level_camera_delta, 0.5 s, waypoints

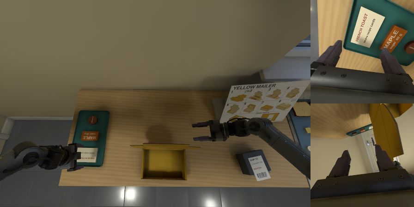R 204 747 133, -93 37 -2, -4 -15 -99, 60. L -387 798 17, 4 100 4, -15 -4 99, 92. Base. Head 0 69. Camera 1764, 0 93 36, 100 0 0

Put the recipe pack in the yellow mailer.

R499500499500499500500 L477507509496513504500 B500500500 E501500
